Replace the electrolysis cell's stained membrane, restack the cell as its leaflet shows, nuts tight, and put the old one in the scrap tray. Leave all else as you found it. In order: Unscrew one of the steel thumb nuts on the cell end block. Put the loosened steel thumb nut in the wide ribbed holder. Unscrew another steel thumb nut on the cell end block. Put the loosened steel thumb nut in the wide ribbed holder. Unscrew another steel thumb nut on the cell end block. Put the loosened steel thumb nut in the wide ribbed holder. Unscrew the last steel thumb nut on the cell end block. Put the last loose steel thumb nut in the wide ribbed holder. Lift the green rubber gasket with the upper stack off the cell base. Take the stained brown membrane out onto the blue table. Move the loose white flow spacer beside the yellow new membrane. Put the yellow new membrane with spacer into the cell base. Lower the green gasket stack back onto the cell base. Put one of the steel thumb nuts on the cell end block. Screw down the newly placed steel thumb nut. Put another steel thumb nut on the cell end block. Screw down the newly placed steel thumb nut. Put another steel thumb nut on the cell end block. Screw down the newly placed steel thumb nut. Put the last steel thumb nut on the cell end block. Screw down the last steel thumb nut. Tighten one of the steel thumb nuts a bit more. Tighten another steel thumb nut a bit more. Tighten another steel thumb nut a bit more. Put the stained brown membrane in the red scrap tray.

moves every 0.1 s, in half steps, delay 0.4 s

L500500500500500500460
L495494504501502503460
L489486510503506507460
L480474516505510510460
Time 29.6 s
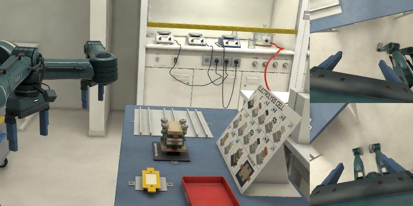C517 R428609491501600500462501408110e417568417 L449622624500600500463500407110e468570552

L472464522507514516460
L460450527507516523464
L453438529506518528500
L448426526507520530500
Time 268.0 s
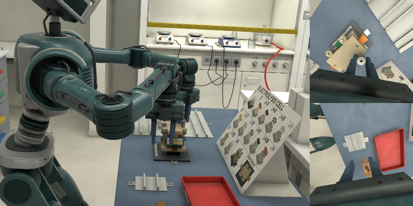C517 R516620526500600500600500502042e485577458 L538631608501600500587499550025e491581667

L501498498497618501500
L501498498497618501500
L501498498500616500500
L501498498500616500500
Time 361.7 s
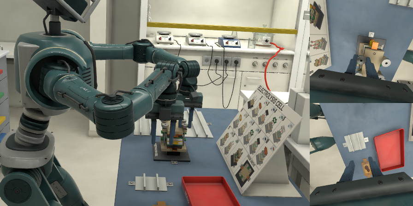C517 R516620526500600500600500502042e485577458 L538630593501600500402501518025e495573655

L503500499500618500500
L503500499500616500500
L503500499500616500500
L503500499500618500500
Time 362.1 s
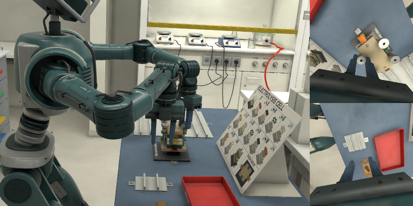C517 R516620526500600500600500502042e485577458 L538630593501600500447501585025e495573655

L503500499500618500500
L503500499500618500500
L503500499500618500500
L503500499498618499500
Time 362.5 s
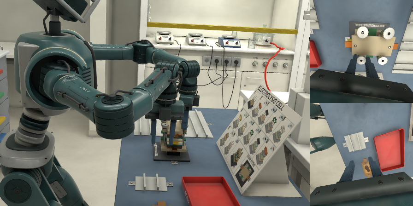C517 R516620526500600500600500502042e485577458 L538630593501600500528500596025e495573655

L503500499498618499500
L503500499500618500500
L503500499500618500500
L501500498500618500500
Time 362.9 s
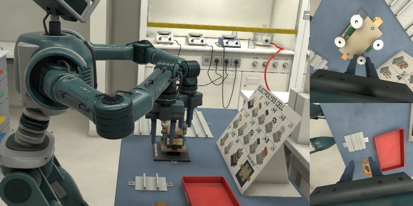C517 R516620526500600500600500502042e485577458 L538630593501600500590499543025e495574655

L501500498500618500500
L501500498499618502500
L501500498499618502500
L501500498500618500500
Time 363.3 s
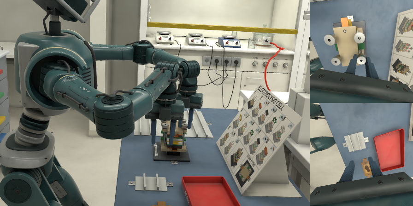C517 R516620526500600500600500502042e485577458 L538630593501600500592499462025e495574655

L503500499500618500500
L503500499500618500500
L503500499500618500500
L503500499498618499500
